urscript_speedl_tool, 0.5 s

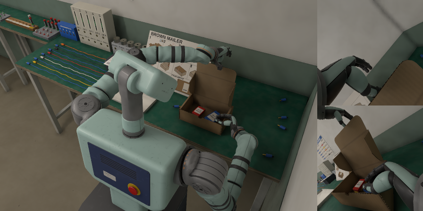R 236 949 872, -82 24 51, 53 0 85, 6, tips 13 30 104, 18 48 105, 4 49 105. L 280 745 1064, 31 89 33, -62 45 -64, 56, tips 13 -5 104, 18 -73 106, 3 -73 105. Base. Camera 1037, -4 70 72, 100 5 0

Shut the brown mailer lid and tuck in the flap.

speedl(in_tool([-0.002, 0.001, 0.001, 0.00, 0.00, 0.00]), a=5) # right
rq_move(235) # right
set_thumb([0.000, 0.000, 0.000]) # right
set_index([0.000, 0.000, 0.000]) # right
set_middle([-0.002, -0.001, 0.001]) # right
speedl(in_tool([0.017, 0.069, -0.028, -0.06, -0.01, -0.02]), a=5) # left
rq_move(78) # left
set_thumb([0.000, 0.000, 0.000]) # left
set_index([0.000, 0.000, 0.000]) # left
set_middle([0.000, 0.000, 0.000]) # left
set_base([0.000, 0.000, 0.000])
